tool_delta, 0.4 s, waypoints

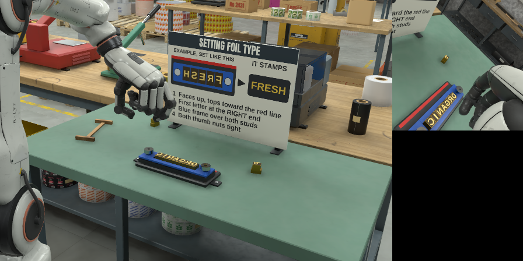R -118 415 1094, -1 100 0, 96 1 -27, 30, tips 23 31 156, 23 102 158, 9 62 105, -14 57 94, -30 56 84. Base. Camera 553, 2 37 93, 100 -4 0

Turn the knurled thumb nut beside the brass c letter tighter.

R476496497500500486499t500500500i500500500m500500499r500500500l500500500 B500500500
